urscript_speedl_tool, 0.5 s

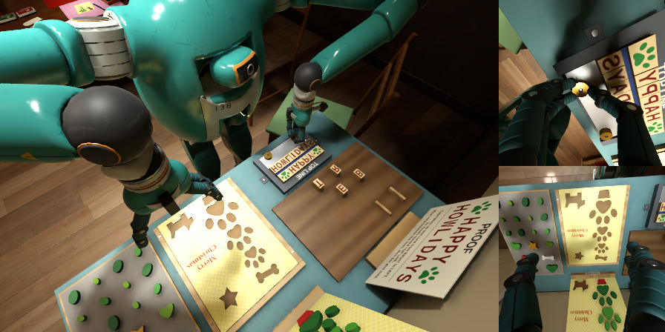R -134 399 150, 0 100 0, 78 0 63, 126, tips 0 -75 146, 12 74 147, -12 74 147. L 137 630 511, -1 100 0, 18 0 -98, 15, tips 0 17 145, 12 -16 146, -12 -15 146. Base. Camera 664, -2 85 53, 100 3 0

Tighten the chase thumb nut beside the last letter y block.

speedl(in_tool([0.000, 0.000, 0.000, 0.00, 0.00, 0.00]), a=5) # right
rq_move(0) # right
set_thumb([0.000, 0.000, 0.000]) # right
set_index([0.000, 0.000, 0.000]) # right
set_middle([0.000, 0.000, 0.000]) # right
speedl(in_tool([-0.002, -0.002, 0.000, 0.00, 0.01, 2.16]), a=5) # left
rq_move(254) # left
set_thumb([0.000, 0.000, 0.000]) # left
set_index([0.000, 0.000, 0.000]) # left
set_middle([0.000, 0.000, 0.000]) # left
set_base([0.000, 0.000, 0.000])
